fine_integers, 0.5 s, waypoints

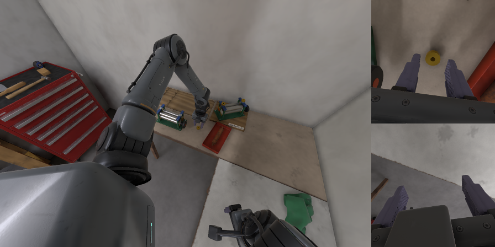R 319 24 243, 0 0 -100, 0 -100 0, 94. L 342 594 37, 0 0 -100, 84 -54 0, 43. Base. Head 82 52. Camera 171 74 754, 9 61 -79, 99 -14 0
31944,2399,24290,31411,10,4,9400,34239,59424,3743,27595,15011,-87,4303,0,0,0,14257,9115

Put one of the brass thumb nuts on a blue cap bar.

31946,2397,24295,31411,9,5,9400,34126,59444,991,27549,14986,21,3835,-4,3,-3,14235,9116
